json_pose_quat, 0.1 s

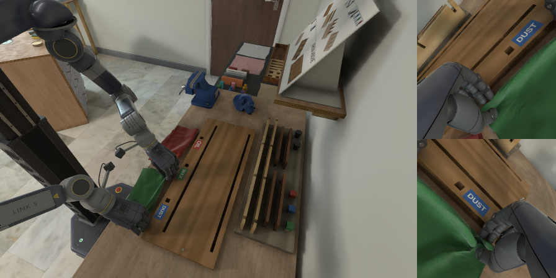R 470 -111 27, 0 0 -100, 98 20 0, 14, tips 15 34 124, 21 63 125, 4 63 125, -13 63 122, -28 64 109. L 468 78 28, 0 0 -100, -98 20 0, 14, tips 15 -34 124, 21 -62 125, 4 -63 125, -13 -63 122, -28 -65 109. Base. Camera 776 -279 720, -23 64 -74, 94 35 1
{"right": {"position": [0.470, -0.111, 0.027], "rotation": [0.000, -0.632, -0.775, 0.000], "gripper": 0.014, "thumb": [0.015, 0.034, 0.124], "index": [0.021, 0.063, 0.125], "middle": [0.004, 0.063, 0.125], "ring": [-0.013, 0.063, 0.122], "little": [-0.028, 0.064, 0.109]}, "left": {"position": [0.468, 0.078, 0.028], "rotation": [0.003, -0.631, 0.776, 0.000], "gripper": 0.014, "thumb": [0.015, -0.034, 0.124], "index": [0.021, -0.062, 0.125], "middle": [0.004, -0.063, 0.125], "ring": [-0.013, -0.063, 0.122], "little": [-0.028, -0.065, 0.109]}, "base": [0.000, 0.000, 0.000]}

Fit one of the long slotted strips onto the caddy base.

{"right": {"position": [0.467, -0.112, 0.029], "gripper": 0.025, "thumb": [0.015, 0.027, 0.125], "index": [0.021, 0.067, 0.125], "middle": [0.004, 0.066, 0.125], "ring": [-0.013, 0.067, 0.122], "little": [-0.027, 0.069, 0.109]}, "left": {"position": [0.466, 0.078, 0.029], "gripper": 0.025, "thumb": [0.015, -0.027, 0.125], "index": [0.021, -0.067, 0.125], "middle": [0.004, -0.067, 0.125], "ring": [-0.013, -0.067, 0.122], "little": [-0.028, -0.070, 0.109]}}
